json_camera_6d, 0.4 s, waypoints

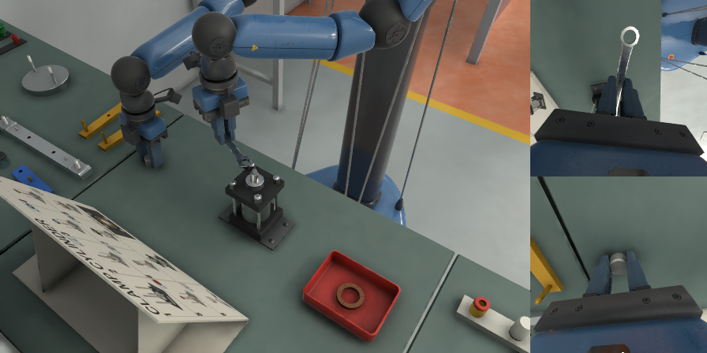R -264 -43 1034, -1 69 72, 81 43 -40, 27. L -83 -86 912, 1 67 74, 86 -38 34, 13. Base. Camera 1599, -1 -67 -74
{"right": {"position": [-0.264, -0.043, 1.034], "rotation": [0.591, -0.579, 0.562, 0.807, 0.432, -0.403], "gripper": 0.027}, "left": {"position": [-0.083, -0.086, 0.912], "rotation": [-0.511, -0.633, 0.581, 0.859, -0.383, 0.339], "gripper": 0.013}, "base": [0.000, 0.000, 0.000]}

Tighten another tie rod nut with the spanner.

{"right": {"position": [-0.264, -0.042, 1.035], "rotation": [0.591, -0.579, 0.562, 0.807, 0.432, -0.403], "gripper": 0.000}, "left": {"position": [-0.066, -0.087, 0.912], "rotation": [-0.413, -0.666, 0.620, 0.910, -0.310, 0.274], "gripper": 0.000}, "base": [0.000, 0.000, 0.000]}
